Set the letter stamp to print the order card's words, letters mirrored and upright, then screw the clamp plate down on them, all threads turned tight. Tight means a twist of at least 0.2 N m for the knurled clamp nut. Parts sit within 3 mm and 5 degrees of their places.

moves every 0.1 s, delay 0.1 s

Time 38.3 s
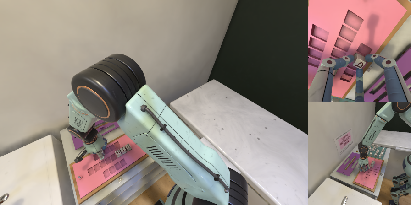C547 R428670318498600500444499583033t500475646i521512646m479512646e480539297

R500492500
R502483501500499500500
R511478505500494500500
R522478511500488500500t500498500i502501500m498501500
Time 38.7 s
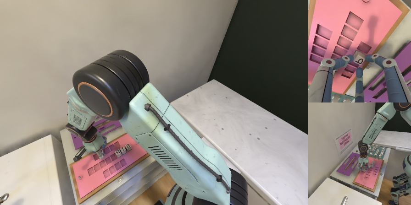C547 R429665319498600500443499582034t500475646i522512646m478512646e482537296

R536486519500480499500
R546495526500474499500
R552499529501471499500
R554500529501470499500
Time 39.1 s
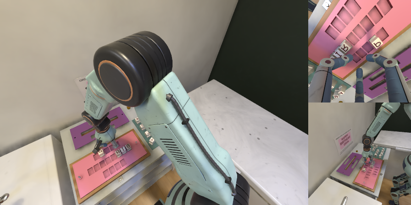C547 R445660328498600500420499560038t500473646i523513646m476513646e492530298

R553500528500470499500
R553500528500471499500
R553500529501471499500
R553500529501470498500
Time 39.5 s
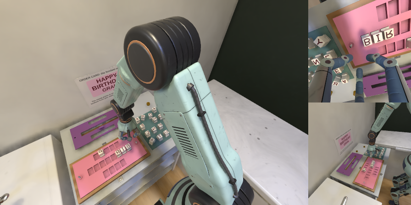C547 R469660340498600499402498520038t500473646i523513646m476513646e503526304

R553501529501469498500
R553501529501469499500
R551500528500471499500
R549501526500473498500
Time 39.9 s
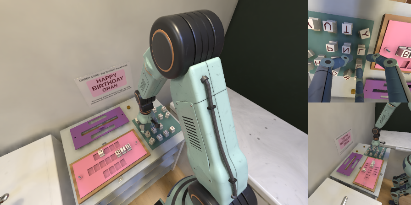C547 R492660352498600500403498475039t500473646i523513646m476513646e513524309

R541505522501477499500
R531509518501482499500
R519512511500489499500
R508512505500495499500
